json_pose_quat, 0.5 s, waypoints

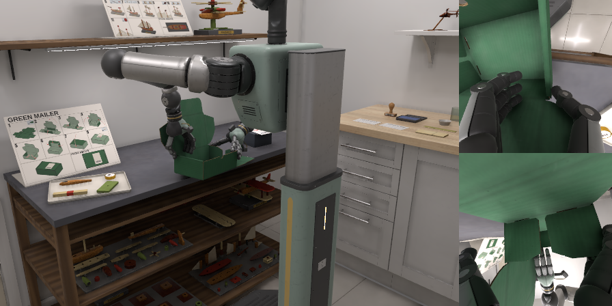R 456 -100 860, 0 87 -48, -99 5 9, 126, tips 0 -101 126, 23 102 129, 0 110 122, -23 94 136. L 457 117 910, 0 -16 -99, 2 99 -16, 49, tips 0 36 145, 23 -31 146, 0 -31 147, -23 -30 147. Base. Camera -847 1070 1423, 69 -65 -31, -69 -73 -1
{"right": {"position": [0.456, -0.100, 0.860], "rotation": [0.342, -0.577, 0.640, 0.375], "gripper": 0.126, "thumb": [0.000, -0.101, 0.126], "index": [0.023, 0.102, 0.129], "middle": [0.000, 0.110, 0.122], "ring": [-0.023, 0.094, 0.136]}, "left": {"position": [0.457, 0.117, 0.910], "rotation": [0.003, 0.009, 0.997, -0.082], "gripper": 0.049, "thumb": [0.000, 0.036, 0.145], "index": [0.023, -0.031, 0.146], "middle": [0.000, -0.031, 0.147], "ring": [-0.023, -0.030, 0.147]}, "base": [0.000, 0.000, 0.000]}

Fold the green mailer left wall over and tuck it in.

{"right": {"position": [0.456, -0.110, 0.869], "rotation": [0.340, -0.580, 0.638, 0.376], "thumb": [0.000, -0.103, 0.125], "index": [0.023, 0.103, 0.128], "middle": [0.000, 0.094, 0.135], "ring": [-0.023, 0.127, 0.095]}, "left": {"position": [0.449, 0.054, 0.903], "rotation": [0.000, 0.004, 1.000, -0.014], "gripper": 0.041, "thumb": [0.000, 0.031, 0.145], "index": [0.023, -0.029, 0.146], "middle": [0.000, -0.028, 0.147], "ring": [-0.023, -0.028, 0.147]}}
